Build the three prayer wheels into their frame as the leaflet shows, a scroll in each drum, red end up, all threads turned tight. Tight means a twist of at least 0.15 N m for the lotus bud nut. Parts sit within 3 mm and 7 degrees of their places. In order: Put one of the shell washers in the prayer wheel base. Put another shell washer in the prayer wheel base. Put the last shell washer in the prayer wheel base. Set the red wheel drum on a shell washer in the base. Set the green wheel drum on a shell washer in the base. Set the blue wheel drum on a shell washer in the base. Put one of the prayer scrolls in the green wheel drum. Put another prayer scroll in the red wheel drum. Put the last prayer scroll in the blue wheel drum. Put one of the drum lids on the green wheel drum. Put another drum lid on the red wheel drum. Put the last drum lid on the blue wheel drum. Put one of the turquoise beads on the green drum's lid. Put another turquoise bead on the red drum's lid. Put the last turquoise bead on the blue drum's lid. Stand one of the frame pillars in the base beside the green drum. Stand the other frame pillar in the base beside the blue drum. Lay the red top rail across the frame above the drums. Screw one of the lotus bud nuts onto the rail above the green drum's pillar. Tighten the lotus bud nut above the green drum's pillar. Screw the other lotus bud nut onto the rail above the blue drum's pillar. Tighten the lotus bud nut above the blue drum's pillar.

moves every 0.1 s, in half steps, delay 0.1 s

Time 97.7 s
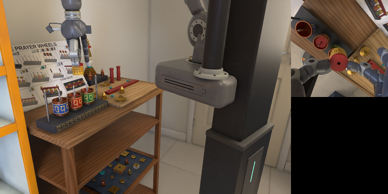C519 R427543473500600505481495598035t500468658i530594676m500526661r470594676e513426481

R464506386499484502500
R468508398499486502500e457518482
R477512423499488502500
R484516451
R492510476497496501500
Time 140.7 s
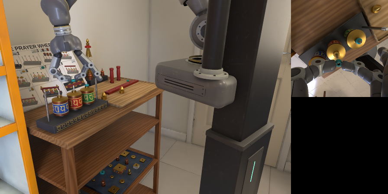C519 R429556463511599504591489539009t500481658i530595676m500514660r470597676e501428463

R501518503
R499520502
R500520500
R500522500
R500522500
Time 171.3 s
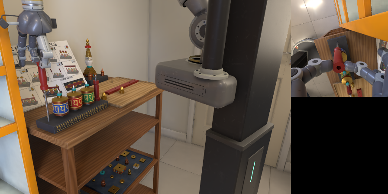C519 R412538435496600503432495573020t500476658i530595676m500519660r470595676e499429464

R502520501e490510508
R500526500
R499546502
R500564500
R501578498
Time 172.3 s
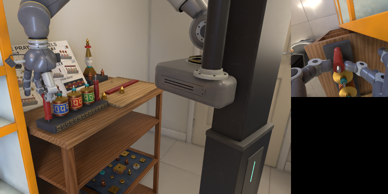C519 R412567435496600503432495573020t500476658i530595676m500519660r470595676e487440467

R500508500
R502502501
hold
hold
Rt500503499m500494497
R500500500500498500500t500501500m500498499
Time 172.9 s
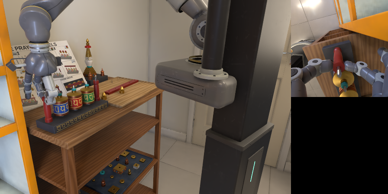C519 R412568435496600503432495573020t500476657i530595676m500519660r470595676e487440467

R500500500500496500500t500499500m500501500e497504508
R500498500t500498500m500502500
R502486501500498500500t500496500m500503500
R502468501t500495500m500504500
R505442508t500493500i500514493m500508500r500514492
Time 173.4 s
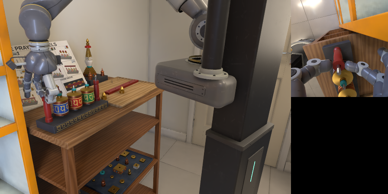C519 R412565435496600503430495571027t500472658i530595676m500522660r470595676e488439468

R511424524500498500500t500496500i500517491r500517491
R525428557501496498500t500498500i500520488r500517490
R539444587499496497500i500517488r500515490
R546466609498494499500i500513490r500513490e566470541
R551486617498492499500r500510492e563478543
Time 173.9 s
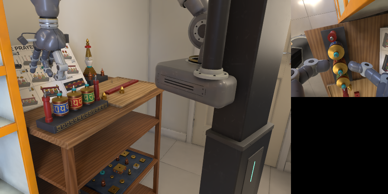C519 R418549450495600503428494569037t500468657i530619662m500529661r470616664e501430471

R551500619499492497500i500504497r500506495e553484539
R551508619501494498500e547490538
R552518618501494498500
R552522618501494498500
R551524617501494498500
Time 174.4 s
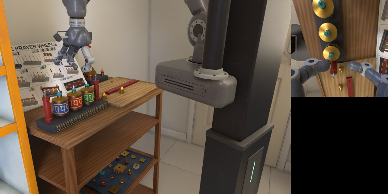C519 R434551486496600503423495563037t500468657i530625657m500529661r470625657e518426484

R552528615501494498500
R552532615500492500500
R550536614500492500500e529522555
R549538615501494498500e527528558
R550540614501494498500
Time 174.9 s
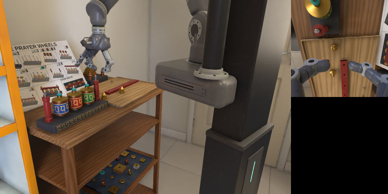C519 R448561518496600502418496557037t500468657i530625657m500529661r470625657e526431498

R549544611500494500500
R548548610502494501500
R548552610503494499500
R545554606503494499500
R540556593502494501500
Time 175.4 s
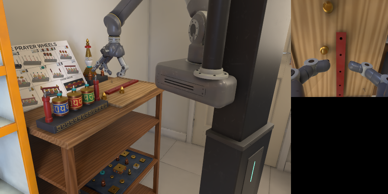C519 R461574548496600502415496552037t500468657i530625657m500529661r470625657e532442513

R535554575500496500500e514550548
R522544547e507540533
R509532523e501524517
R502516508
R500504500503498499500
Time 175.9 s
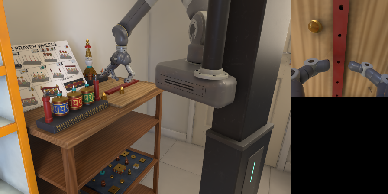C519 R466585560497600501414497551037t500468657i530625657m500529661r470625657e534451521

hold
R498498499502500501500
hold
R500500500
R500502500
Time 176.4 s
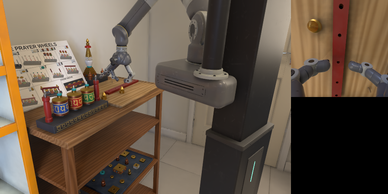C519 R466585560496600502413496550037t500468657i530625657m500529661r470625657e533451521

R500510500
R500518500
R500524500
R500526500
R500522500
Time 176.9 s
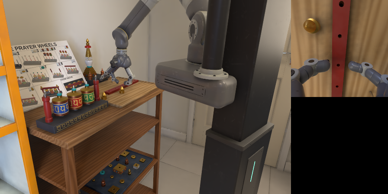C519 R466590560496600502414496550037t500468657i530625657m500529661r470625657e532454523

R500514500
R500506500
hold
hold
Rt500504500m500495499
Rt500505500
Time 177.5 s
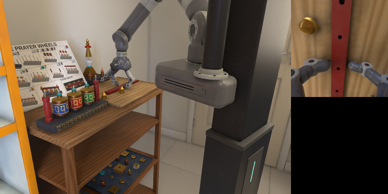C519 R466592560496600502413496550036t500469657i530625657m500528660r470625657e531455523

Rm500495500
Rt500504500m500495500
Rm500495500
Rt500498500m500495500
Rt500499500m500499500
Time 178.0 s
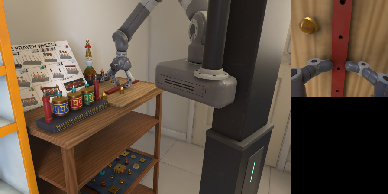C519 R466592560496600502413496550025t500473658i530625657m500521660r470625657e531455523

Rt500502499i500499501m500496498r500498502
R501500498i500496503m500496498r500495504
R501490498t500504499i500495504m500495498
R498476496i500495504r500495504
R489456481t500504499i500493506m500494498r500493505
R481442459t500505498i500492506m500493497r500492506
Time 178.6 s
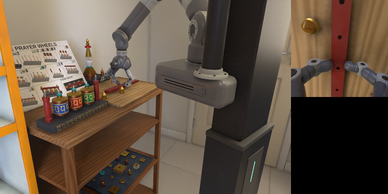C519 R466588560496600502414496550024t500473658i530619661m500521660r470619662e532451521

R469436434m500492497r500492506
R459434413t500506497i500497502m500491496r500492505
R454438403t500507497i500495503m500490496r500493504e486452452
R453444400i500493504m500489495r500494504
R453448400t500508497i500493504m500488495r500493504
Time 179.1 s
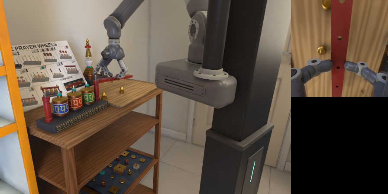C519 R457573541496600503414495550024t500473658i530612667m500520660r470607670e530440510

R452452397t500508496i500492504m500488494r500493504
R452454395t500509496i500492504m500487494
R449456395i500492504r500494503
R449458395e479484460
R449460395i500496502r500496502
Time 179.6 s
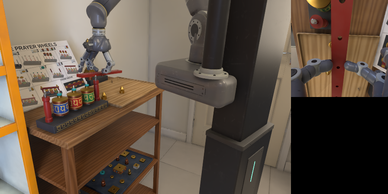C519 R442558509496600503414495550023t500474658i530598674m500520661r470598675e522429493

R450464393
R448466392
R450472391
R450478393
R454490403
